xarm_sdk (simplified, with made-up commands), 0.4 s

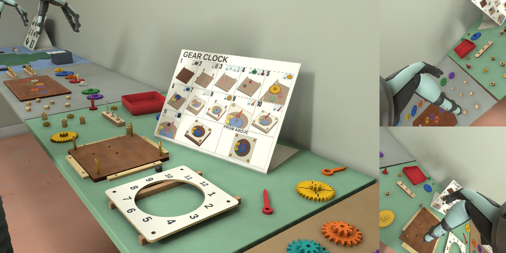R 405 -7 359, 0 0 -100, 100 0 0, 81, tips 13 -10 103, 18 89 104, 3 90 105. L 355 431 349, 0 0 -100, -100 1 0, 81, tips 13 8 104, 18 -87 105, 3 -87 105. Base. Camera 132 -1080 461, 51 78 -36, 83 -55 -2
right.set_servo_cartesian([404.7, -6.6, 359.3, -179.8, 0.2, 90.1])
right.set_gripper_position(850)
right.move_thumb(12.6, -10.3, 103.3)
right.move_index(17.8, 89.0, 104.3)
right.move_middle(3.4, 89.6, 105.3)
left.set_servo_cartesian([355.2, 430.9, 348.7, 179.9, -0.3, -90.8])
left.set_gripper_position(850)
left.move_thumb(12.8, 8.3, 103.7)
left.move_index(17.8, -86.5, 104.8)
left.move_middle(3.4, -87.5, 105.3)
base.move(0.0, 0.0, 0.0)

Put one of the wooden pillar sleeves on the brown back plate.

right.set_servo_cartesian([404.6, -6.9, 359.2, -179.8, 0.2, 90.1])
left.set_servo_cartesian([375.7, 371.5, 292.3, 179.6, -0.2, -98.8])
left.set_gripper_position(478)
left.move_thumb(12.9, -11.2, 104.6)
left.move_index(17.7, -66.8, 105.6)
left.move_middle(3.5, -66.8, 105.3)
base.move(0.1, 0.0, 0.0)
